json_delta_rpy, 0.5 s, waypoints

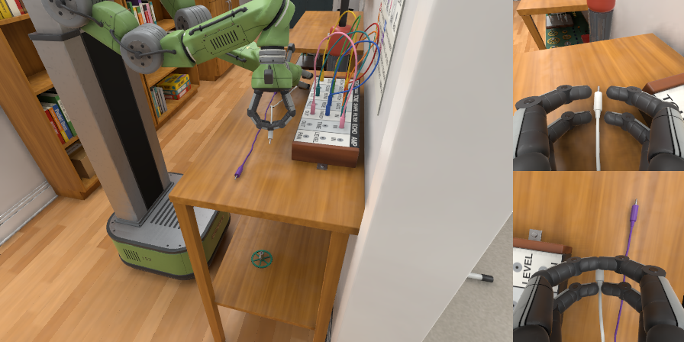R 533 -198 822, 6 -34 -94, -98 -18 0, 0, tips 19 -4 131, 18 5 131, -18 11 130, -18 -8 130. L 531 227 778, 27 81 -53, 95 -31 0, 16, tips 18 16 131, 18 -16 131, -18 -16 131, -18 15 130. Base. Camera 687 -801 1183, -25 75 -61, 96 28 -4

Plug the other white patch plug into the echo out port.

{"right": {"position": {"x": 0.1, "y": 0.3, "z": -0.4}, "thumb": {"thumb_x": -0.1, "thumb_y": 19.3, "thumb_z": -15.6}, "index": {"index_x": 0.0, "index_y": -29.6, "index_z": -26.5}, "middle": {"middle_x": 0.0, "middle_y": -27.1, "middle_z": -21.4}, "ring": {"ring_x": 0.0, "ring_y": 26.7, "ring_z": -21.4}}, "left": {"position": {"x": -0.6, "y": 0.1, "z": -2.4}, "rotation": {"roll": -0.5, "pitch": 0.1, "yaw": -0.9}, "grip": 0.04, "thumb": {"thumb_x": 0.0, "thumb_y": -5.9, "thumb_z": -0.1}, "index": {"index_x": 0.0, "index_y": 5.0, "index_z": -1.0}, "middle": {"middle_x": 0.0, "middle_y": 5.2, "middle_z": -0.1}, "ring": {"ring_x": 0.0, "ring_y": -4.7, "ring_z": -0.2}}, "base": {"forward": 0.2, "left": 0.1, "turn_left": 0.0}}
